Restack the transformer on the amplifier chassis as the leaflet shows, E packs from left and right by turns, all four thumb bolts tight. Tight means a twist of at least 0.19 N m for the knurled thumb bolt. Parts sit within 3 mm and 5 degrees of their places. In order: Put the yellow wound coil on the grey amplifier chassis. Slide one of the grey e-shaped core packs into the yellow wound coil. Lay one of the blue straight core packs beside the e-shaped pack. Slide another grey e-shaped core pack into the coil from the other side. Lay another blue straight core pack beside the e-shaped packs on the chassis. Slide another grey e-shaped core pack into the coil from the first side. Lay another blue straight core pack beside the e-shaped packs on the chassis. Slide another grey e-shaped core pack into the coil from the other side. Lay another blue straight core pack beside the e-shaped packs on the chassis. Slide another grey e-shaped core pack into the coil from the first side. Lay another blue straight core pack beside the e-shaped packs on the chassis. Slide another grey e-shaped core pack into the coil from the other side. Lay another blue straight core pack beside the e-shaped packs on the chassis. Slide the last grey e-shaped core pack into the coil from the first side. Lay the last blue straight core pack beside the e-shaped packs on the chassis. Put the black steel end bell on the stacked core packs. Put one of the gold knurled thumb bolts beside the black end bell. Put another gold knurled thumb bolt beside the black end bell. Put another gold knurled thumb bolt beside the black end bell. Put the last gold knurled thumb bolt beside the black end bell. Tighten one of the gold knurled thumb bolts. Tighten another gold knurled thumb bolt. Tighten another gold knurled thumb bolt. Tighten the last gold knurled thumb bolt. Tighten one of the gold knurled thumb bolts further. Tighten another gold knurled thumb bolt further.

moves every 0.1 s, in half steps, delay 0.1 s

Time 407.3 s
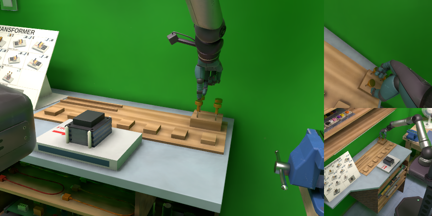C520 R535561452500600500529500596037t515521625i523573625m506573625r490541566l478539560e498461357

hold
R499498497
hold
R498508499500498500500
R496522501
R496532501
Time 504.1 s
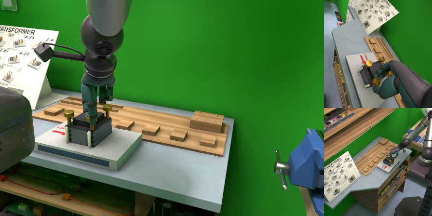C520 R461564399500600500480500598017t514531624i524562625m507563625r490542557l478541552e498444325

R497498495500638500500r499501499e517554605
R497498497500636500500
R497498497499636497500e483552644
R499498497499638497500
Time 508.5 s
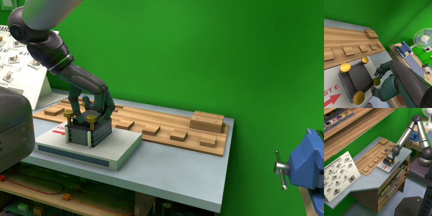C520 R460564399500600500595500530031t515524624i524569625m507570625r491539565l478539559e498460357

R501498496500364500500r500501501
R501498496502364501500
R501498496502364501500e491450377
R503498497502364501500
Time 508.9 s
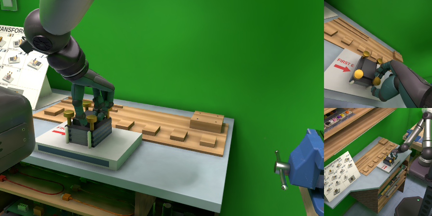C520 R460564399500600499541500591031t515524624i524569625m507570625r490540566l478539559e502451334

R504498499502364501500
R504496499502364501500
R504498499499364502500
R504498499499364502500
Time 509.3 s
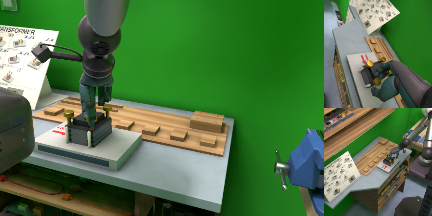C520 R460564398501600501459500591031t515524624i524569625m507570625r490540566l478539559e496443326

R506498500497364501500e502520577
R506498502498364499500
R503498503498364499500
R501498503498366499500
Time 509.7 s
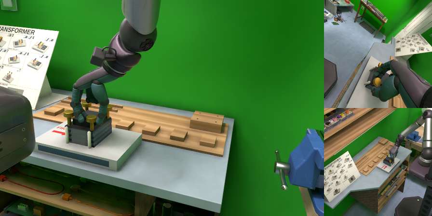C520 R461564398501600501404500529031t515524624i524569625m507570625r490540566l478539559e496445337

R501498503498366499500
R499498504498366499500
R498498506498364499500
R498498506498364499500
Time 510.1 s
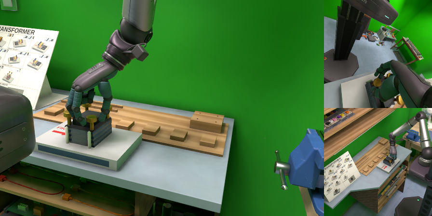C520 R461564398500600501414501448031t515524624i524569625m507570625r490540566l478539559e495452353

R497498503498366499500
R497498501499378497500
R496498499501398498500
R498498499501434498500
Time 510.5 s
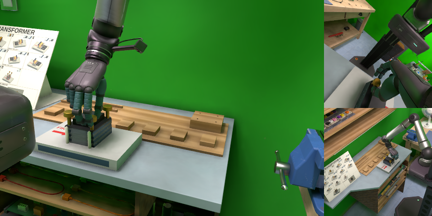C520 R461564398500600500480500402031t515524624i524569625m507570625r490540566l478539559e488454365

hold
hold
hold
R500500500500528500500t500504500i499495500m500495500
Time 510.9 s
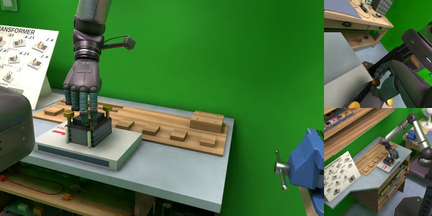C520 R461564399500600501509501400031t515524624i524569625m507570625r490540566l478539559e485454368

R498500499500560500500t500511500i499489500m500489500
R501500498500596500500i500489500
R503498499499618502500t500504501i500495500m500496501
R503500499501632503500t501504499i499499499m500499499
